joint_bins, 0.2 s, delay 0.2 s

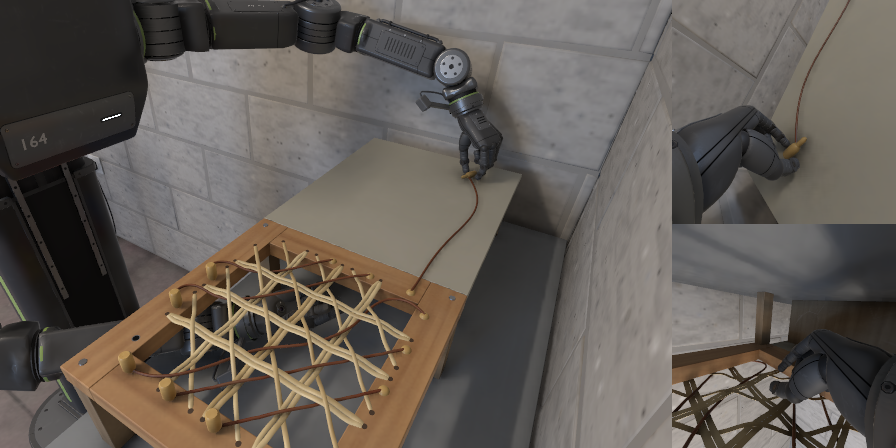R joints 19 15 -57 84 -116 -30 -3, 547 26 859, 75 1 67, 37 82 -43, 7, tips 12 25 104, 13 53 105, 5 36 62, -8 34 55, -18 33 50. L joints 91 60 -104 59 117 -45 -43, 621 462 901, 5 9 -99, -87 49 0, 10, tips 13 -23 104, 13 -55 105, 5 -37 62, -8 -34 56, -18 -33 50. Torso joints 677. Base. Camera 731 -315 1261, -39 73 -56, 87 49 3

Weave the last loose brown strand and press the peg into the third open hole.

128 128 128 128 128 128 128 23 128 128 128 128 128 128 128 128 128 128 128 128 128 128 128 128 128 128 128 128 128 128 5 128 127 128 128 129 128 128 128 128 128 128 128 128 128 128 128 128 128 128
